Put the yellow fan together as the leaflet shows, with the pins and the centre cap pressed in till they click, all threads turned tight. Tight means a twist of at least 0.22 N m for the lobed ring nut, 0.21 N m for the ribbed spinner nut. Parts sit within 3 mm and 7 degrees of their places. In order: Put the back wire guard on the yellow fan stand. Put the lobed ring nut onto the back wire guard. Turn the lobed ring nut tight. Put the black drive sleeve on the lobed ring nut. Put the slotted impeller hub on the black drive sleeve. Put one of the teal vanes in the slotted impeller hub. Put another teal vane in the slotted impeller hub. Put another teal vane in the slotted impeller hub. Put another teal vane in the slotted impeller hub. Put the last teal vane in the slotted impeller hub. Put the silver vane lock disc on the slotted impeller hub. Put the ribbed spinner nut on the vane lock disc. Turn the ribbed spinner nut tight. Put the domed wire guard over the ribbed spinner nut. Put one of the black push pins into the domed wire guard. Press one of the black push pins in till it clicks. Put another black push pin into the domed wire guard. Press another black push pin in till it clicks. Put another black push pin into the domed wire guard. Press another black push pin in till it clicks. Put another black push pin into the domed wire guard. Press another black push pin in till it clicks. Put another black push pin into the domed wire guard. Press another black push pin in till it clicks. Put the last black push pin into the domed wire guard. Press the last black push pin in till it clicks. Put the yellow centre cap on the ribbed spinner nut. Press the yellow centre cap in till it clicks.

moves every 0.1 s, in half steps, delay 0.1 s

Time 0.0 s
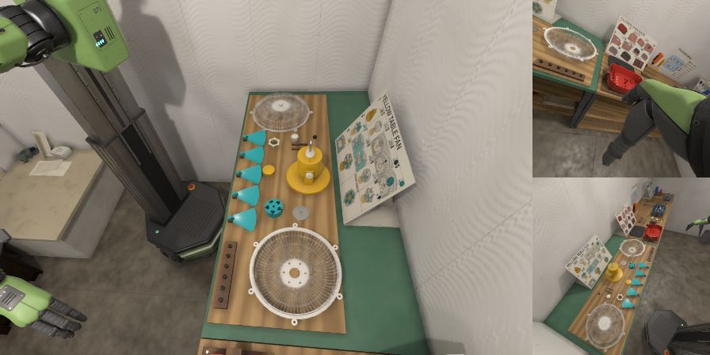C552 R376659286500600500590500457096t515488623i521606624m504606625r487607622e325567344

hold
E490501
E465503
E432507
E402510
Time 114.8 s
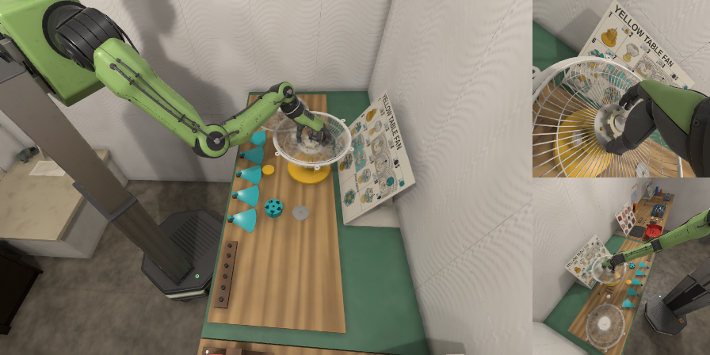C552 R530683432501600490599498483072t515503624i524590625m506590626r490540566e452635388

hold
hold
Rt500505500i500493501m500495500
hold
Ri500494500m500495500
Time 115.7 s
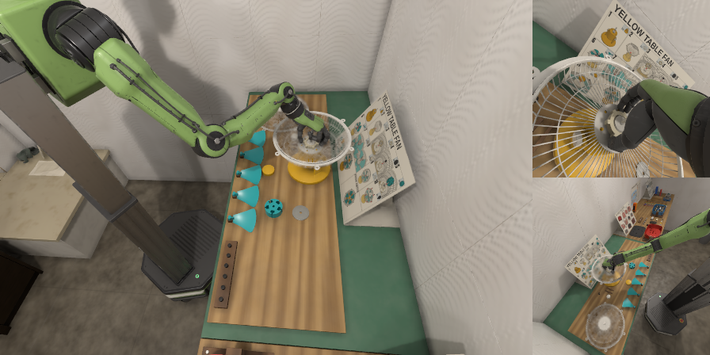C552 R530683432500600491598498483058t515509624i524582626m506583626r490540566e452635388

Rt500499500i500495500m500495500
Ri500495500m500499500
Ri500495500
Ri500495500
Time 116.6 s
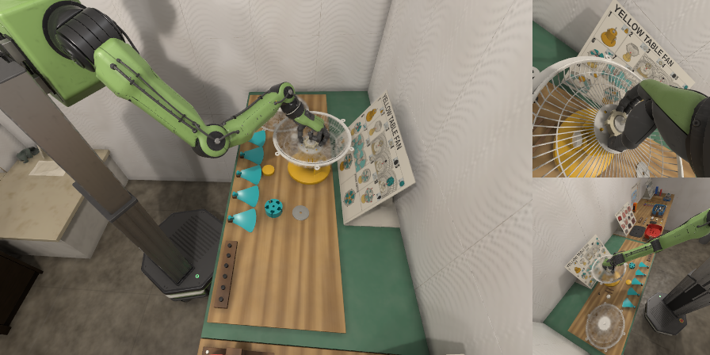C552 R530683432500600491598498483050t515510624i523571625m506578625r490540566e452635388

Rt502537491i498482495r500500497
Rt502538490i498480494m500480494r500500497
hold
Rr500500497
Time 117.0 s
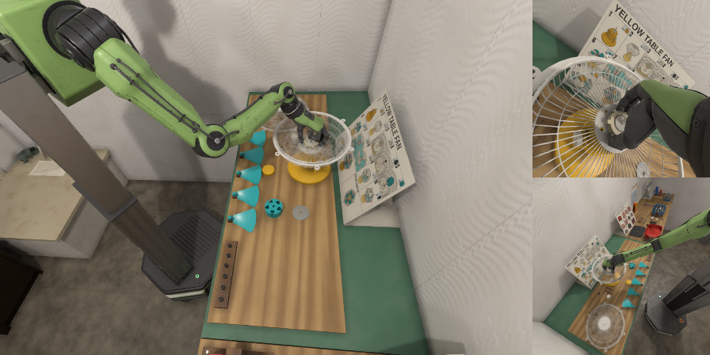C552 R530683432500600491598498483047t515512624i524571625m506578625r490540562e452635388

hold
Rr500501497
hold
hold
Ri496481495r500501498
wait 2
R499496497
R499494497498500499500
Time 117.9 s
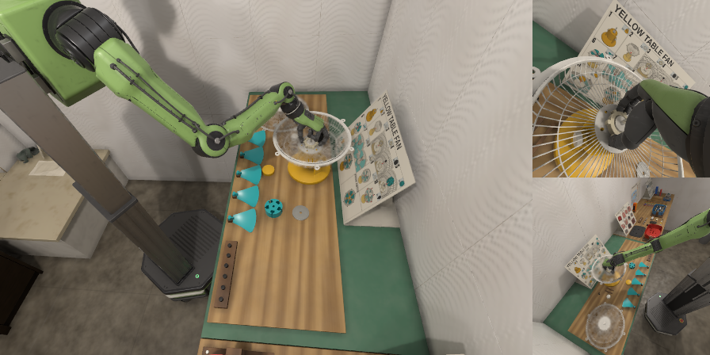C552 R530683432500600491598498483047t515512624i524570625m506578625r490542556e452635388

R499490497
R499488497
R499486497500502500500
R499484494501506498500
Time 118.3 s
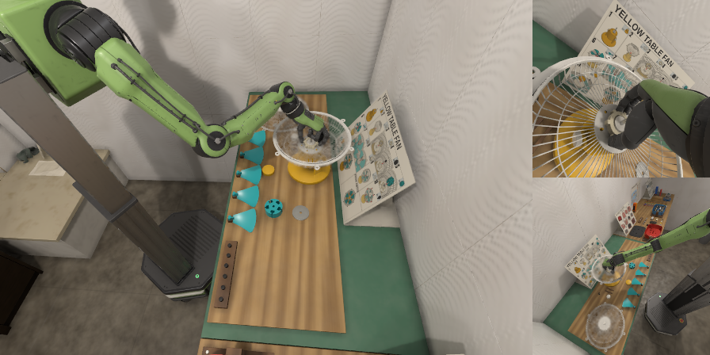C552 R530683432500600490598498483048t516512624i524571626m506578625r490542556e452635388

R498484489503512499500
R497484486504516498500
R496486481506522499500
R492486476507526497500
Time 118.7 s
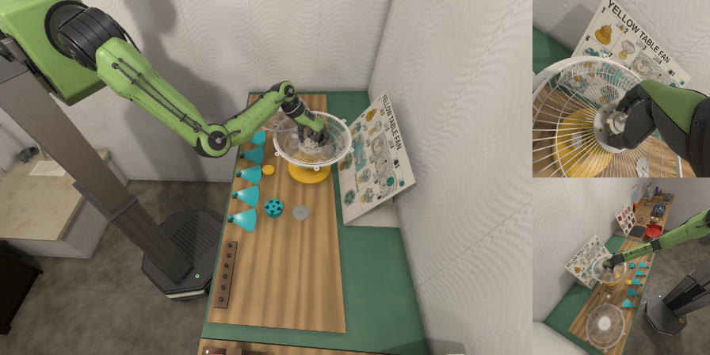C552 R530683431500600491597498477048t517512624i524571626m506578625r490542556e452635387

R491488473506530499500
R489492472506530499500t498538490i498479494r499501500
R491496470504532500500
R490498467503532499500
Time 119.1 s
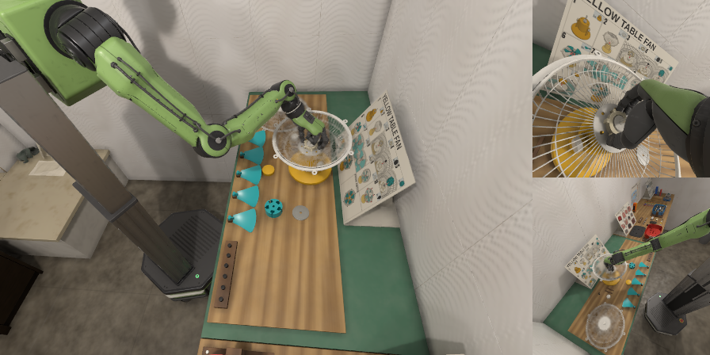C552 R529681427500600497590498457048t518512624i524571626m506577625r490542556e453634386

R490500467502530501500
R489502465500528500500
R490504467499526502500
R489508469499522502500t496539490m499481494
